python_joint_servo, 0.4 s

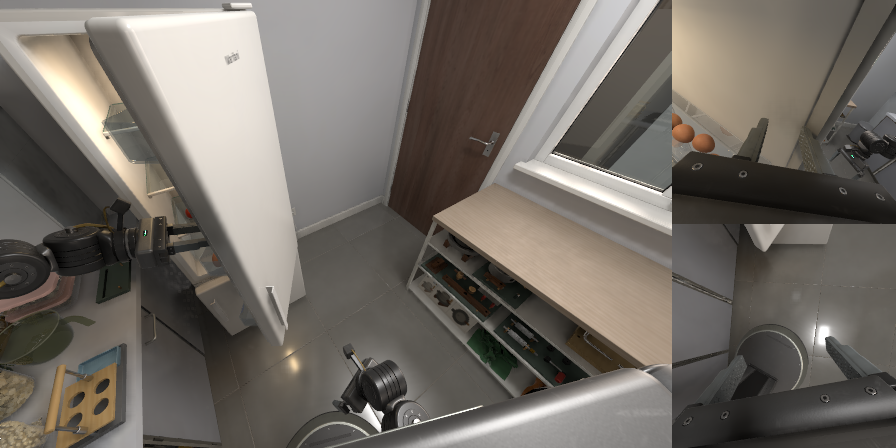R joints -27 -1 -24 118 7 -76 -27, 261 -81 202, 23 26 -94, 64 -76 -5, 110. L joints 74 66 -86 109 -15 26 71, 543 216 591, 29 -92 -27, -96 -30 0, 44. Torso joints 925. Base. Camera 130 -14 975, 70 -14 -70, -19 -98 0
right.servo_j([-0.471, -0.010, -0.426, 2.064, 0.128, -1.322, -0.470])
right.gripper.move(0.110)
left.servo_j([1.297, 1.151, -1.504, 1.901, -0.256, 0.457, 1.235])
left.gripper.move(0.044)
torso.move(0.925)
base.move(0.000, 0.000, 0.000)

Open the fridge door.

right.servo_j([-0.474, -0.018, -0.413, 2.065, 0.118, -1.323, -0.474])
left.servo_j([1.290, 0.855, -1.507, 2.040, -0.242, 0.055, 1.321])
